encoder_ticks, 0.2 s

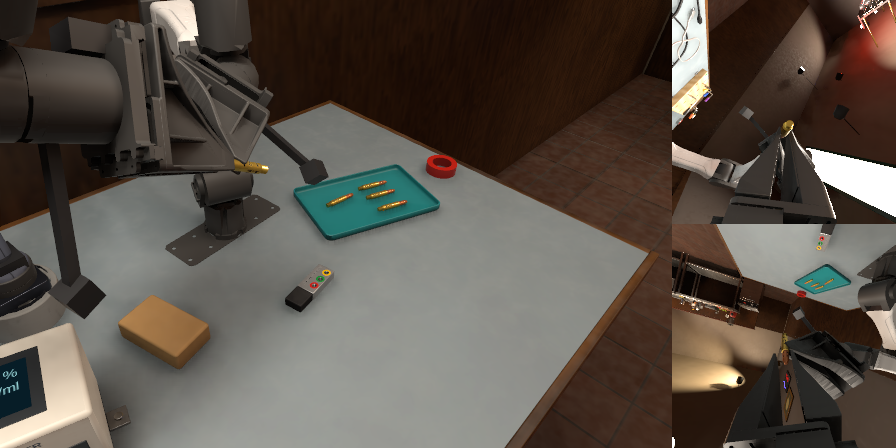R joints 53 1 87 26 60 -41, 294 112 305, 8 93 -37, -89 -10 -44, 19. L joints 24 -63 154 -10 62 -54, 288 143 292, 60 -79 14, 34 41 85, 9. Camera 584 -111 527, -46 64 -62, 79 62 5
2654,2062,3043,2346,2735,1582,19,2325,1328,3804,1932,2750,1429,9

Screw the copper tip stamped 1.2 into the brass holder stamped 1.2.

2663,2055,3050,2382,2723,1284,18,2325,1328,3804,1932,2750,1429,4
